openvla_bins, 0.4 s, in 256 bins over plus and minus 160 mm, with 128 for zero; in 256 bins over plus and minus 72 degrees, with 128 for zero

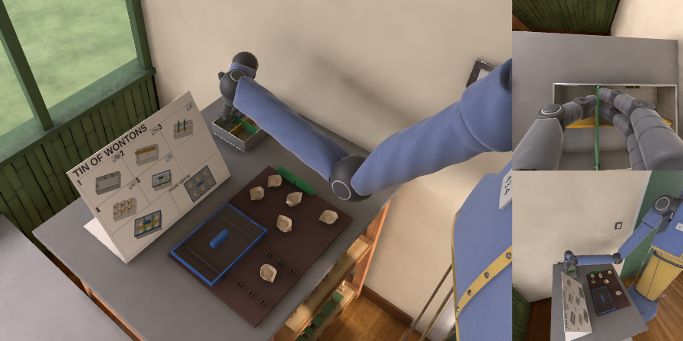R -76 -187 1670, -17 47 87, 69 -58 44, 0, tips 0 -11 176, 15 9 178, -15 10 177. Base. Camera 1171, 0 -67 -74

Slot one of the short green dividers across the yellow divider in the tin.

128 133 134 128 128 128 1 128 128 128 128 128 128 128 128 128 128 128 128
